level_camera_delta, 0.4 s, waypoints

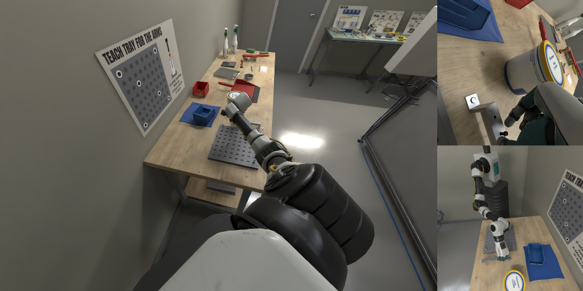R 135 586 710, 33 94 9, -26 0 96, 6, tips 15 32 124, 15 62 125, 7 44 74, -10 40 66, -21 39 59. Base. Head -43 50. Camera 1542, 0 77 64, 100 0 0

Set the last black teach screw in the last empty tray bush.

R501501499501500500499t500501500i500501500m500500500r500500500l501500499 B500500501
